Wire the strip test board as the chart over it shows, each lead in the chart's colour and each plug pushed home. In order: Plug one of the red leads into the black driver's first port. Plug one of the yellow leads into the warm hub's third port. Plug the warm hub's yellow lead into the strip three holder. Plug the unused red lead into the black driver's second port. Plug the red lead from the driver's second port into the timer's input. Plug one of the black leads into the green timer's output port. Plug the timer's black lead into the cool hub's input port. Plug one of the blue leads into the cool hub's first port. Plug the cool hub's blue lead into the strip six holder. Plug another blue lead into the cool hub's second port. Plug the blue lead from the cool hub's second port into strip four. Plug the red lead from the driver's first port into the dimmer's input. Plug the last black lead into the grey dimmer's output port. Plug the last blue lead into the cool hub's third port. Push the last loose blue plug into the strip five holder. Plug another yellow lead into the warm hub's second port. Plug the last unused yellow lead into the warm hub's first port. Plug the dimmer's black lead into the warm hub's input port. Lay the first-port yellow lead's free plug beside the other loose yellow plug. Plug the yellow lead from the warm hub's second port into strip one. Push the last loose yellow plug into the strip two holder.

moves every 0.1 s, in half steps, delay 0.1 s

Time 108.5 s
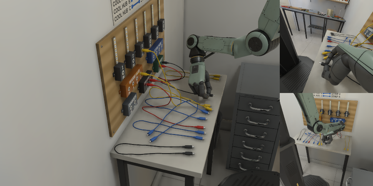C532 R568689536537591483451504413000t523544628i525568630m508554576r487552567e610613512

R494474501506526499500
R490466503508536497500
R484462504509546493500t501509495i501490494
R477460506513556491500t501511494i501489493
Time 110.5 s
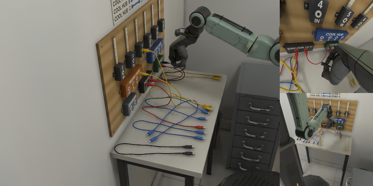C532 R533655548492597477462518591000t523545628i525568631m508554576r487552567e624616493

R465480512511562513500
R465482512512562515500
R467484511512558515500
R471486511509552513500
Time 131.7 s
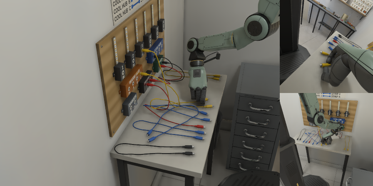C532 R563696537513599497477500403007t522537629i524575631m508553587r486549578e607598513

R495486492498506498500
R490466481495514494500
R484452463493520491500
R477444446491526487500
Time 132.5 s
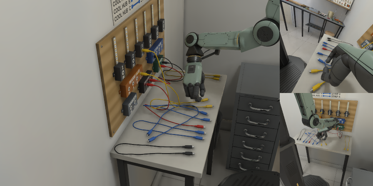C532 R556683520524596486451499413007t522537629i524575631m508552589r486549580e613600504

R487534475495516492500
R495516490
R500504498
hold
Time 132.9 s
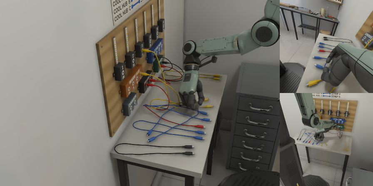C532 R553689514529593480442501419007t522537629i524575631m508552589r486549580e611600505

hold
R504504498
R511510493502500498500
R517518488
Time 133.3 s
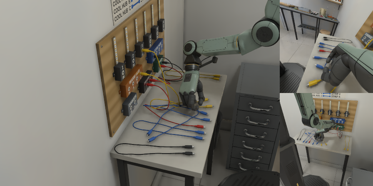C532 R553689514529594480441500419007t522537629i524575631m508552589r486549580e611600504

R517524488504498498500
R513526493
R506522495
R500514496500504500500
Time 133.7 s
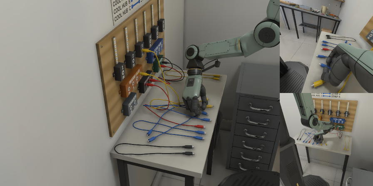C532 R557694511531593482442503418007t522537629i524575631m508552589r486549580e612600503

R495506494500506500500
R495502492
R498500496502502500500
hold
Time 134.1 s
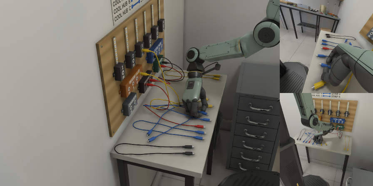C532 R556696510530593481440503420007t522537629i524575631m508552589r486549580e612600503

hold
R500500500498498500500
R500500498498488500500
R500500498500480500500
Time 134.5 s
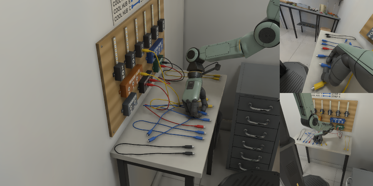C532 R556696510531593481440503420007t522537629i524575631m508552589r486549580e612600503

R498502498502486500500
R500504498t500501500i500498500
R502504500t500501499i500498499
Rt501505498i501495498m500500498r500500498
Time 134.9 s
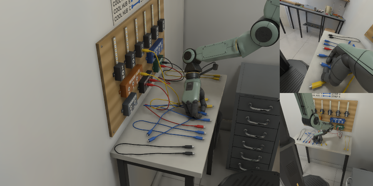C532 R556696510532593485448504415007t522538629i524575630m508552589r486549580e610600504

Rt501509496i501491496m500500496r500500496
Rt502513495i502489495
Rt502514493i503487493m500500496r500500497
Rt501509496i501492496m500500496r500500497
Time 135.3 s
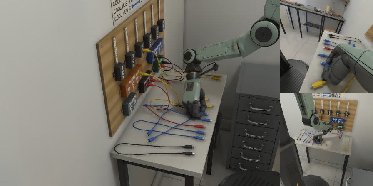C532 R557697510532593485448504415000t522543626i525569628m508552586r486549576e610600504

Rt501506498i501494498m500500496r500500497
Rt501505498i500494498m500500496r500501497
Rm500500496r500501497
R500498500t501507497i501492497r500501497
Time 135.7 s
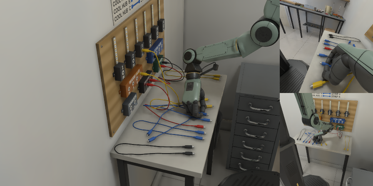C532 R556697510532593485448504415000t522544627i525569629m508553581r486549573e610600504

R500494500m500501497r500501497
R500486500
R500476500t501508497m500501498r500501498
R500470500
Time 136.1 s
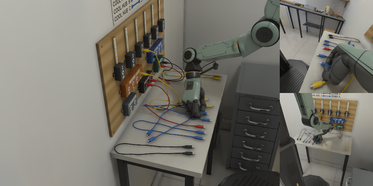C532 R556695510532593485448504415000t522544627i525569629m508553577r486551569e611600504

R500474500t502509496i502492496r500501499
R500482500
R500490500t501508496
Ri501492496
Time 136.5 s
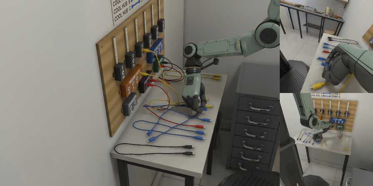C532 R556690510532594485448504415000t522544628i525569630m508554576r486551568e613601502

R500500500
hold
hold
hold
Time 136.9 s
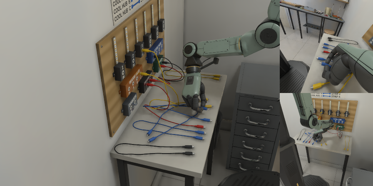C532 R556689510532593485448504415000t522544628i525569630m508554576r486552567e613601502

hold
hold
hold
hold
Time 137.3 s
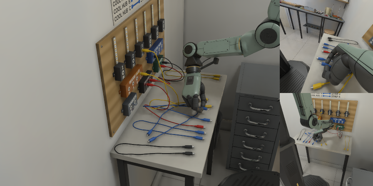C532 R556689510532593485448504415000t522544628i525569630m508554576r486552567e613601502

hold
R500492500500506500500
R498482502502514500500
R498472504506526499500
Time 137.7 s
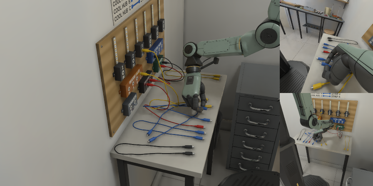C532 R556689510532593484446504416000t522544628i525569630m508554576r486552567e614601501

R499464510506540497500t502509496i501491496
R500460518506552495500
R497458526507564491500t502511495i502489494
R495460535507572487500t502513494i502488493
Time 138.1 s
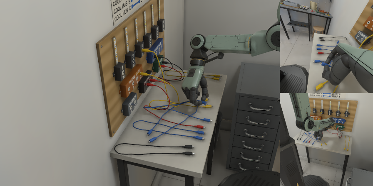C532 R556681512528594479425508435000t522544628i525569630m508554576r486552567e623602495

R494460543505578487500t503515492i503486491
R495460547505582487500t503517491i503484490
R495462549503582486500t503518490i503482489
R493464551501578488500t503518489
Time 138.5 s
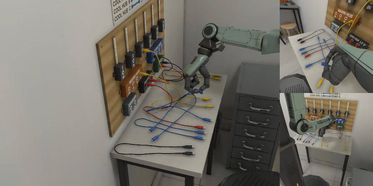C532 R554672521522592468402519488000t522545628i528569630m508554576r486552567e631601487

R491468551501574490500t503520489i501481488
R491470551501572490500
R489470549499570492500
R489472547497568494500
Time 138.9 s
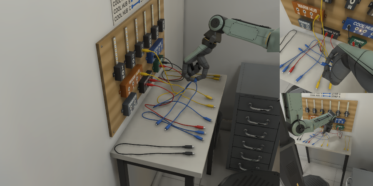C532 R552664532507591458414527543000t521545628i525569630m508554576r486552567e635601483

R485474548497566494500
R481474548497566494500
R477474549498566496500
R471476547498564496500
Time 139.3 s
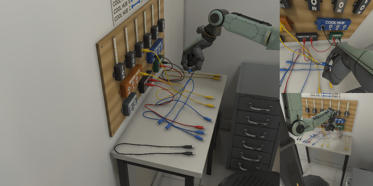C532 R548658542489589457448532579000t521545628i525569631m508554576r486552567e635601484

R465476548498562496500
R454476547498560498500
R446478544498558498500
R442480540500554498500
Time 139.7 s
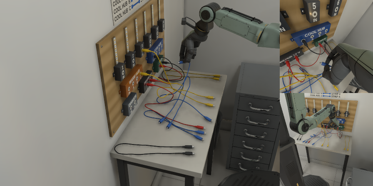C532 R539652553471589464491534593000t521545628i525569631m508554576r486552567e629602490

R443480534500550498500
R446484527500542500500
R454488523502534500500
R468492517502524498500
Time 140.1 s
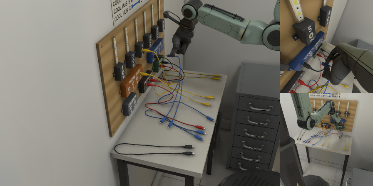C532 R527648561460589477526535590000t521545628i525569631m508554576r486552567e617601499

R479494510502514498500
R490496503500506500500t504518490
R498498500t504514493i503484490r500500499
Rt503510495i502488493m500501498r500501498
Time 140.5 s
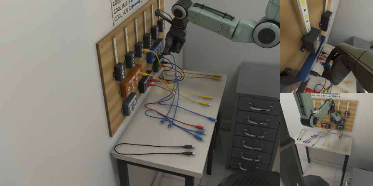C532 R521647564458589483538534586000t521545628i525569631m508554576r486552567e610600502

Rt502508496i502490494m500501499r500501499
hold
Rr500500501
hold
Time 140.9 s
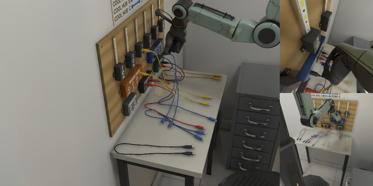C532 R521647564458589483538534586000t522545628i524569630m508555574r486553566e610600502

hold
hold
R494500503502502502500
R490498505502504504500
R490498505502504504500
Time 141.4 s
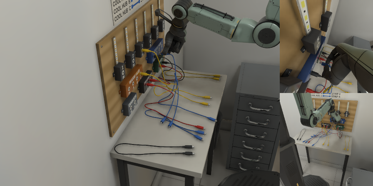C532 R520647564457589484538534586000t522545628i524569630m508555575r486553567e610600502

R492500503500502504500
R490500503
R488498505
R486498505
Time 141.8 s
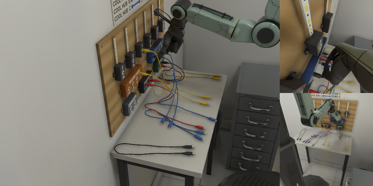C532 R518647565455588485538534586000t522545628i524569630m508555575r486553567e609600502

R486498505
R486498505
R486498505t502510496i502488493m500499501r500499500
R484498506t503512495i503486492
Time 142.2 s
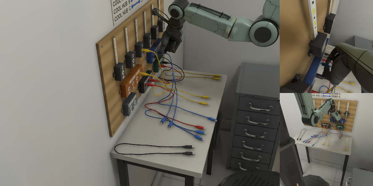C532 R516647566455588485539534586000t521545628i524569630m508555575r486552567e607599504

R482498506t503514493i503484490
R482498506t504516492i504482488
R480498506t505517491i502480486
R482496504t507518491i502479486
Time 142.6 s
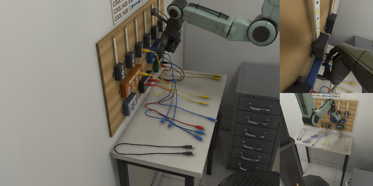C532 R515647567455588485539535585000t519545628i526569631m508554575r486552567e606599504

R484496504i503480486
hold
R490498503
hold
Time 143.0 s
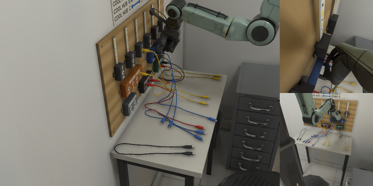C532 R514647567455588485539534586000t519546628i525569631m508554575r486552567e605599505

hold
R492498503t504509496i502489494
R494498503t500499500i500499500
Ri500501500
R496498500t500499500
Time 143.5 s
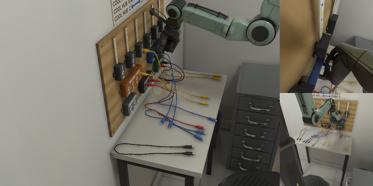C532 R514647567455588485539534586000t519545628i525569631m508554575r486552567e605599505

Rt500499500i500501500
R502500498i500501500
R511496493500492500500t500495500i499505499m500500501r500500501
R525494485500484502500t502495500i499506499m500499506r500498506
